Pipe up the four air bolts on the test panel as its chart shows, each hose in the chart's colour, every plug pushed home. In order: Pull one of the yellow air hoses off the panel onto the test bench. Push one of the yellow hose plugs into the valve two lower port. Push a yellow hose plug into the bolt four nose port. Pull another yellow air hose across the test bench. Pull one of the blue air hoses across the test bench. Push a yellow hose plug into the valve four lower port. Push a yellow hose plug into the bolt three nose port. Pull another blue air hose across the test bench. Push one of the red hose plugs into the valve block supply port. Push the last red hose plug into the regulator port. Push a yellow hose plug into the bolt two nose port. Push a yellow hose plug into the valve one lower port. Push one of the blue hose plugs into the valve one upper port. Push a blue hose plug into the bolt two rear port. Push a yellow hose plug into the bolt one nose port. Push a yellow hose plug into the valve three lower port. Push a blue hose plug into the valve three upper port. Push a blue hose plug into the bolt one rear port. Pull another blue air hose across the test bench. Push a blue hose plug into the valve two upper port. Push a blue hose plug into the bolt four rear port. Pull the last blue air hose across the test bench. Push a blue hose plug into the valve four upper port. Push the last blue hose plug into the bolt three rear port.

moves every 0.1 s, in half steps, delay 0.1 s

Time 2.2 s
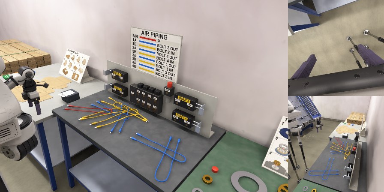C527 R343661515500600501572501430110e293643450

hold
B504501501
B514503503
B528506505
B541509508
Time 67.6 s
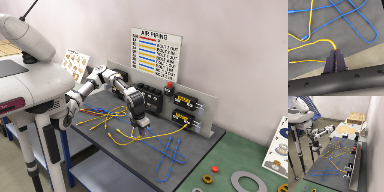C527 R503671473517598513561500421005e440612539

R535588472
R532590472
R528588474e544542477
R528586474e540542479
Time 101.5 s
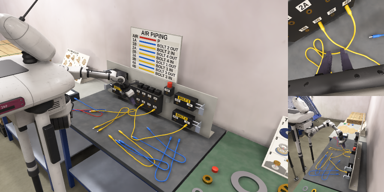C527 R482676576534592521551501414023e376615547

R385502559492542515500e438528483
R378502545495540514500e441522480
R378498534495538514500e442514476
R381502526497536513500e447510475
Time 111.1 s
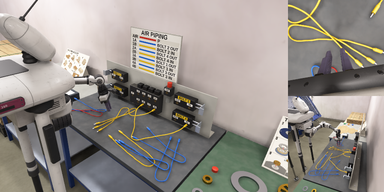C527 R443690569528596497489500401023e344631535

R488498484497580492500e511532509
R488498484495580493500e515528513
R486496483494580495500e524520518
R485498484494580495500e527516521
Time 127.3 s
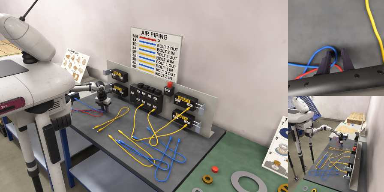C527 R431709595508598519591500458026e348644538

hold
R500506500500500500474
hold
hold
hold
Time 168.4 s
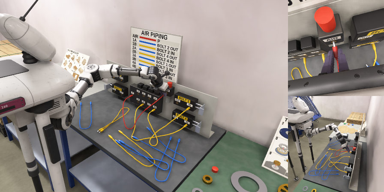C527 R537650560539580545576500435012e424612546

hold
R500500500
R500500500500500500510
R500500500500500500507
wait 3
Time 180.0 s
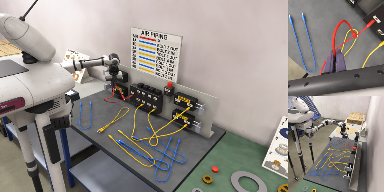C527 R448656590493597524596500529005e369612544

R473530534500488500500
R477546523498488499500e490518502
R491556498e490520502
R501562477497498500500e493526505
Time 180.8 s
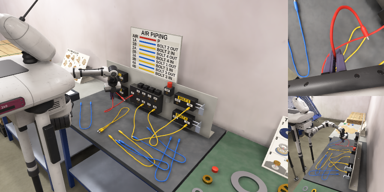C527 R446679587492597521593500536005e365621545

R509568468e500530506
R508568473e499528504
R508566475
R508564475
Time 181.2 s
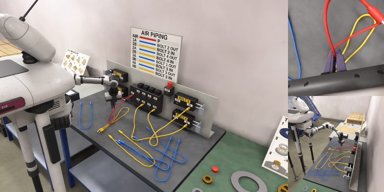C527 R448694581492598520593500536005e365628546

R506558478
R504544483
R502528489499500502518
R501512496
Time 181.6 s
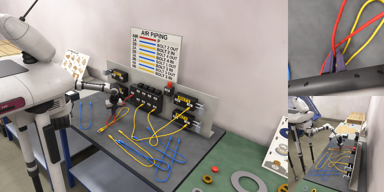C527 R449705577492598520593500536005e365634547

R500504500500500500500
hold
hold
hold
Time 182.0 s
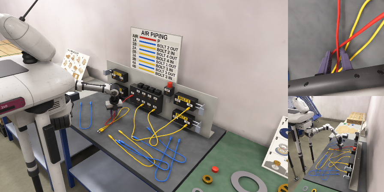C527 R449706577492598520593500536023e366635548

R501498498
R500490497
R501480496
R502464494e497476497
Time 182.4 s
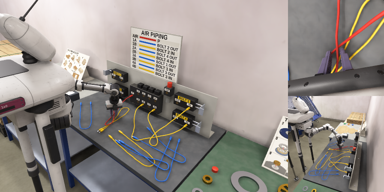C527 R449704576492598520593500536023e366635547

R505450491e500468497
R504444490e503468497
R504446490e498472496
R502458491e500480497
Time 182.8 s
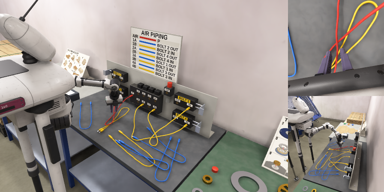C527 R450694574492598520593500536023e366629547

R502472494e501486498
R503488497
hold
R500500500
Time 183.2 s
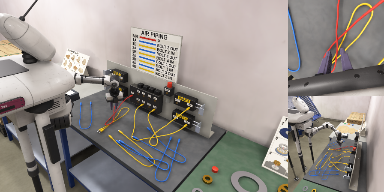C527 R450689573492598520593500536023e366626547

hold
R499498502
R499486510502502501500
R499470523504506501500
R500450543507514501500
R499440562510520504500
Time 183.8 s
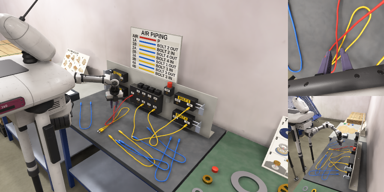C527 R450685575492597521594500534023e366625546

R497452582514526505500e504474495
R495476597519532503500e498488496
R487502603520534501500e487510497
R482524603523536501500e479524497
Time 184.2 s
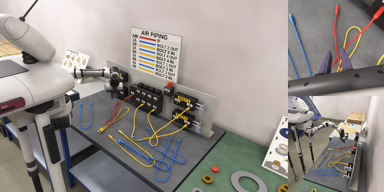C527 R450676592495595532599500515023e366620546

R486534602523536498500e482534500
R495536597520532499500e492536503
R506538585514522499500e512534511
R515536571510514498500e521532513
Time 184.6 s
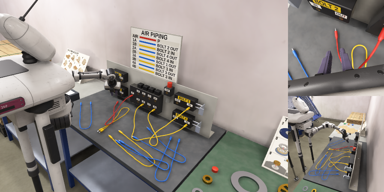C527 R447681614504589546600500490023e364627546

R513534546e518528510
R506526524e510520506
R503516508e507508504
hold
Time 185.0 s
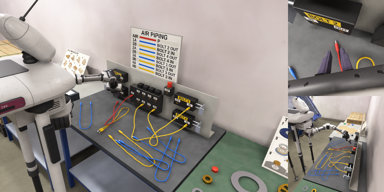C527 R449688625508587549599500484023e368632548

hold
hold
R500510503
R500524506
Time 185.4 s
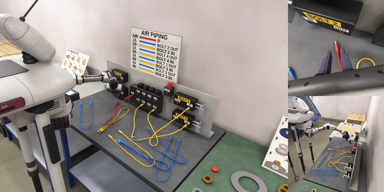C527 R449689625508587549599500484023e368632548

R502540510500502500500
R502552513
R502558513e509530505
R504558514e512526505
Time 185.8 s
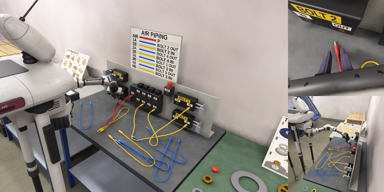C527 R449698628508587549599500483023e369637549

R504546514503502500500
R501536514
R501522511500500500500
R502516507
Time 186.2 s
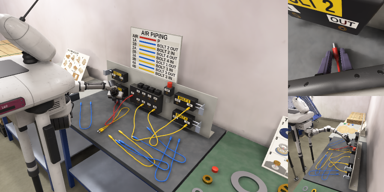C527 R450708631509586550598500483023e371642550

R502508504500500500503
R502508504500500500478
hold
R502508504
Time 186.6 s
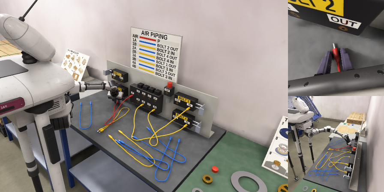C527 R450708631509587549598500483025e372643550

hold
hold
hold
hold
hold
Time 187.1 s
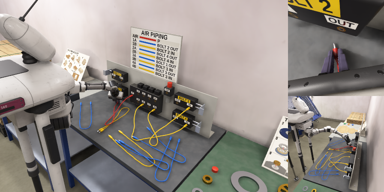C527 R451708631509586549598499482012e373644550

R496500499
R494488492
R494464476500502500500
R496438462500506500500
R495426451500508500500e466448487
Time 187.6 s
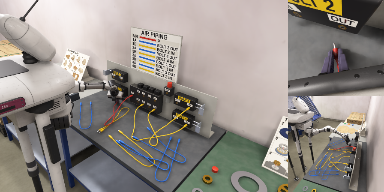C527 R450705629509586550598500482012e370642549

R496422444500510500500
R496418441499510502500
R496416441497512500500
R496416441498512499500e467450477
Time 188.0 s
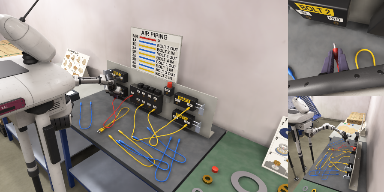C527 R449688617512586549597500475012e362631546

R497418439500512500500
R507424437499512502500
R522436435497512500500
R542450433498510499500e507466495
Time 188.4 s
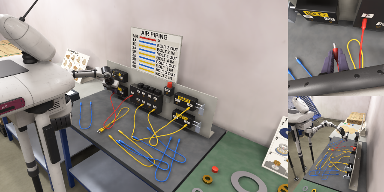C527 R449670604517586548594500467012e355622541

R556460430500510500500e521466503
R565466429500510500500e535470509
R566470427499510502500e542476513
R567470429500510500500e545476513
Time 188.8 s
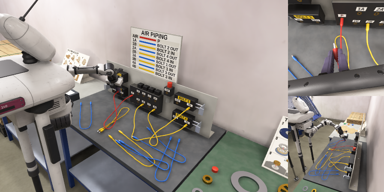C527 R460661589520586546592500460012e360615541

R567470429500510500500e546474511
R567468429500512500500e550480512
R567470429500512500500e558506522
R573472434498510499500e567508524
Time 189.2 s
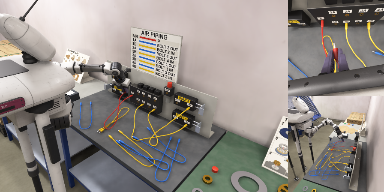C527 R474654573524586545588500453012e370610544

R583476442498510499500e578492517
R597482449500512500500e593484512
R609488454500514500500e604496511
R612492454500514500500e613522514
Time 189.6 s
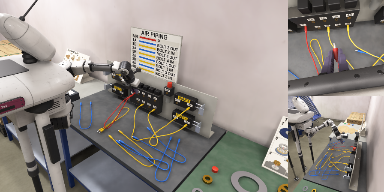C527 R492649560527586542584500445012e387609548

R612494454500514500500
R609496473500514500500
R603498497501510498500
R584504520501506498500
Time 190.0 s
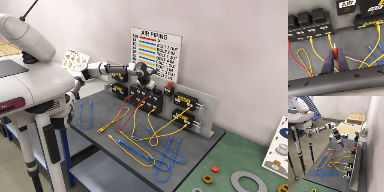C527 R517648551531587539578500437012e411612549

R562508533501504498500e550510491
R537508530e527504494
R518506521
R506502511
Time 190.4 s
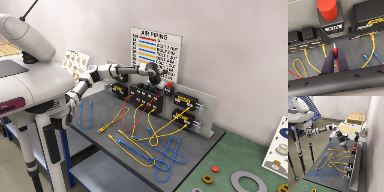C527 R531649556532587538576500435012e424614547

hold
hold
hold
R507502504
R518502507
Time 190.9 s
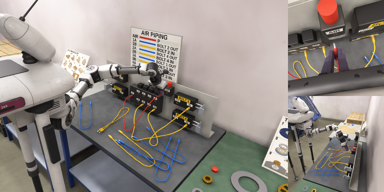C527 R532649557533586538576500435012e425615546

R523504510
R522502514
R520502517
R515500516
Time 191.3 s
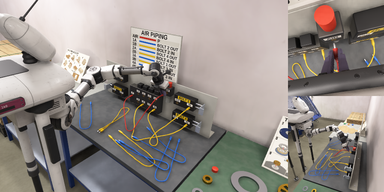C527 R536650559533587538576500435012e428616545

R511500512
R509498511
R508500509
hold
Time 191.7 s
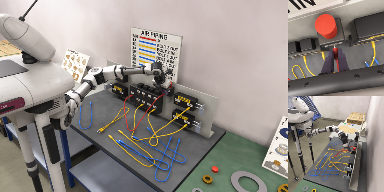C527 R538650562532587538576500435012e431616545

hold
R508500509
R511500515
R514500517
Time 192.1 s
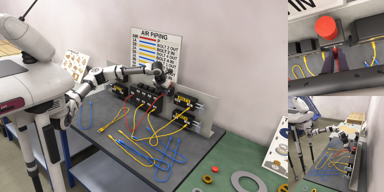C527 R539650562532587537576500435012e431617545

R515500519
R512500516
R509500514
R508500509e494494500
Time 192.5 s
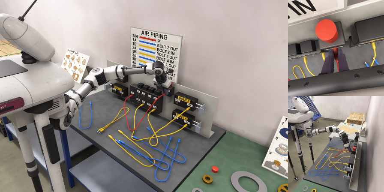C527 R540650563531588537576500435012e433617544

R503500505
R500500503
R498498499
R497498497
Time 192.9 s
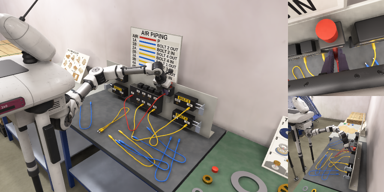C527 R540650563532587538576500435012e432616544

hold
hold
R497498497500500500511
hold
hold
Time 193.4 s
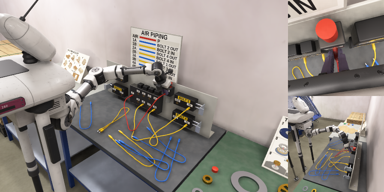C527 R540650563533586538576500434012e431616545

hold
hold
hold
R498496499
R494486495
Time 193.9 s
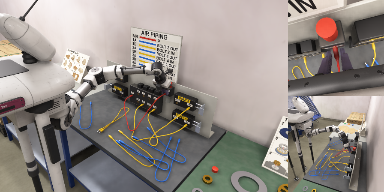C527 R539650563533586538576500435023e431616545

R485472487500502500500
R476460479500506500500
R457460468500518500500e451480510
R433472458499536502500e418492521
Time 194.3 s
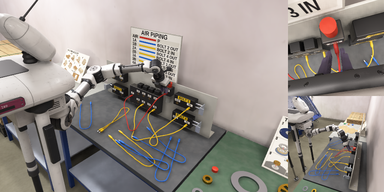C527 R535643559534586537573500432023e425613546

R415486460499554502500e393516529
R410498466497568500500e386542530
R415510479497578500500e395558526
R426518494498580499500
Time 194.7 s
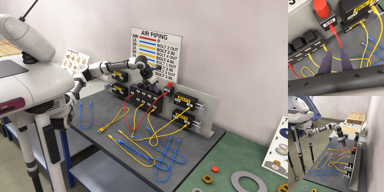C527 R519641552545586523545500411023e407616550

R432530502498580499500
R431544503499582502500
R425556498499582502500e451580502
R419564490498580499500e457576497
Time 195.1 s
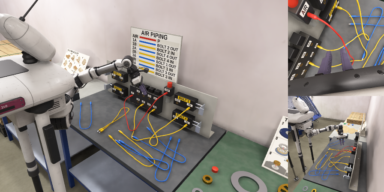C527 R504647551550587494487500401023e392633553

R414568483498580499500e463572494
R411568481499580502500e468566491
R409566482499580502500e474554490
R409560482499582502500e475528492
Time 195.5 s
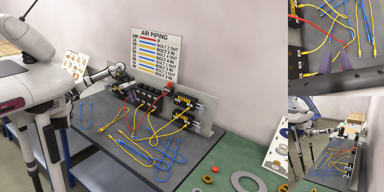C527 R485661548538586467433501426023e382649552

R408558484499582502500e466486494
R410554485500580500500e457448494
R408550486500580500500
R408546486502580501500
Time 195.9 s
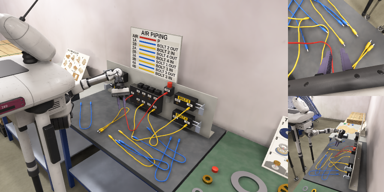C527 R466673545512586451403501477023e374648550

R411546486500580500500
R410544488499578502500e461408493
R417544486500570503500e465302485
R425546482502554501500e479352482
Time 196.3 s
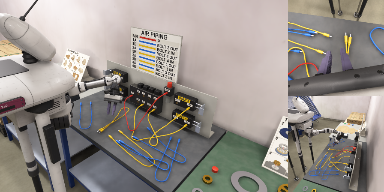C527 R444684542479586454409500541023e367630548

R450546481500534500500e481460486
R474536488498516499500e486506495
R487524491500506500500e493510499
hold
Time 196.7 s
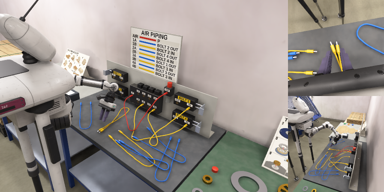C527 R435693538470586459420500560023e365626546

hold
hold
hold
R499506504508500509500
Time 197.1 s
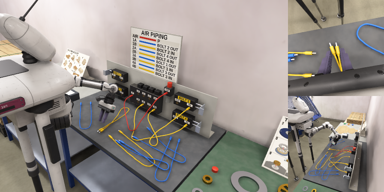C527 R434694538469586460421500561023e364626546

R498516511518500521500
R497530519529500536500e571474519
R496538523536500547500e597478523
R498534517528500538500e581488517
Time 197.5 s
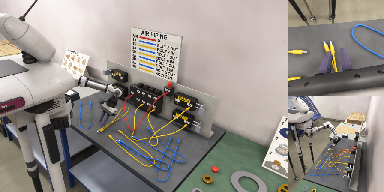C527 R434699541452584474423475559023e373623548

R502528507515500519500e547502510
R504522498508500507500e527502505
R508516494502500501500e520492501
R509512492492500491500e503486497
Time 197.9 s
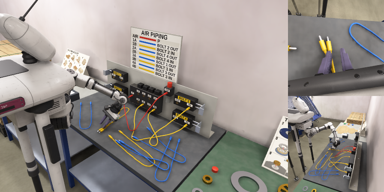C527 R434704542441579482428458555023e385623551

R511512491486500480500e474498496
R506514487477500469500e441518494
R502516483470500461500e420532488
R492516479475500465500
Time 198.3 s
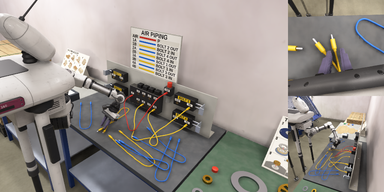C527 R436706540455585472422478559022e381622550

R484514476480500474500
R484514478485500484500
R489508488492500491477
R492504493
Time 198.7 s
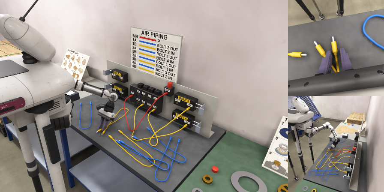C527 R433708536470587461420499560023e367628547

hold
hold
hold
hold
hold
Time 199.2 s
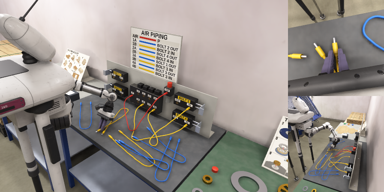C527 R433708536470587461420500560012e365629547

hold
R500504497498500499511
hold
hold
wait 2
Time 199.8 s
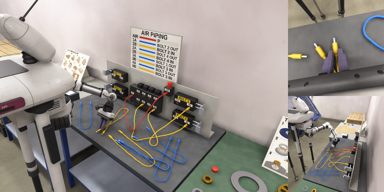C527 R433708536471587460420501560017e365629547

R496504502
R496496502
R496484502
R499464502e501476496
